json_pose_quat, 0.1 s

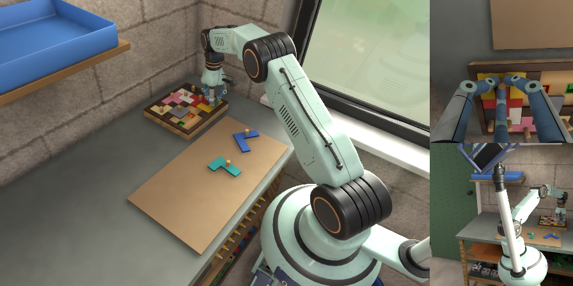R -402 -542 57, 0 6 -100, 80 -60 -4, 8, tips 0 -12 146, 11 6 146, -10 6 146. Base. Camera 430 -88 737, -64 -33 -69, -51 86 7
{"arm": {"position": [-0.402, -0.542, 0.057], "rotation": [0.028, -0.894, -0.446, -0.016], "gripper": 0.008, "thumb": [0.000, -0.012, 0.146], "index": [0.011, 0.006, 0.146], "middle": [-0.010, 0.006, 0.146]}, "base": [0.000, 0.000, 0.000]}

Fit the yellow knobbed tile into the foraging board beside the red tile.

{"arm": {"position": [-0.403, -0.545, 0.052], "rotation": [0.070, -0.892, -0.445, -0.042], "gripper": 0.000, "thumb": [0.001, 0.001, 0.139], "index": [-0.006, -0.003, 0.135], "middle": [0.003, -0.002, 0.138]}}
